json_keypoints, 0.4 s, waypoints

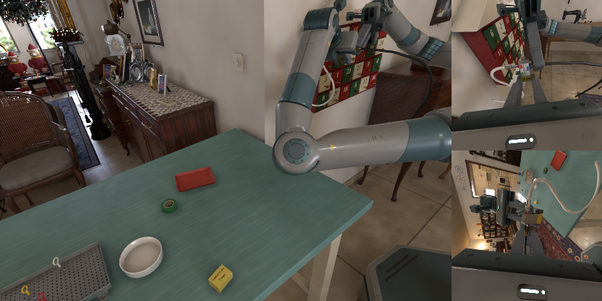R 483 202 425, -37 84 -39, 12 -37 -92, 12. L 505 232 390, 31 -80 -51, -92 -39 4, 24. Camera -71 964 580, 78 -35 -51, -46 -88 -9
{"right": {"points": [527.3, 101.0, 471.3, 481.1, 208.3, 439.6, 484.9, 196.5, 410.2]}, "left": {"points": [467.4, 328.8, 450.4, 484.8, 224.0, 390.5, 525.1, 240.9, 388.7]}}

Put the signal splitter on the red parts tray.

{"right": {"points": [527.7, 100.5, 471.4, 481.9, 207.4, 438.3, 485.3, 196.5, 411.3]}, "left": {"points": [467.1, 330.0, 450.5, 494.8, 229.2, 390.6, 514.0, 237.2, 389.7]}}
